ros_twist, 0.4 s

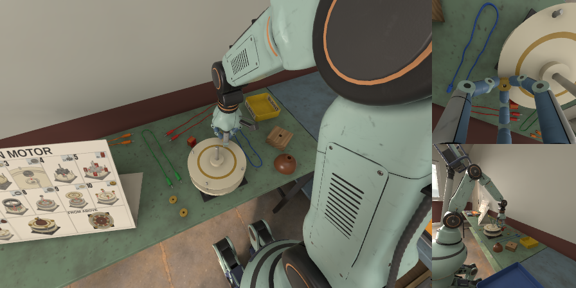R 385 -16 104, 0 0 -100, -3 100 0, 18, tips 0 -17 146, 16 9 146, -14 9 146. Base. Head -25 55. Camera 46 179 623, 52 -24 -82, -42 -91 0

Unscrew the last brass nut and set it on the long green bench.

twist: {linear: {x: -0.001, y: -0.002, z: 0.000}, angular: {x: 0.00, y: 0.00, z: 2.14}}
gripper: {position: 0.004}
thumb: {thumb_x: 0.000, thumb_y: 0.000, thumb_z: 0.000}
index: {index_x: 0.000, index_y: 0.000, index_z: 0.000}
middle: {middle_x: 0.000, middle_y: 0.000, middle_z: 0.000}
cmd_vel: {linear: {x: 0.000, y: 0.000}, angular: {z: 0.000}}
head: {pan: 0.00, tilt: 0.00}
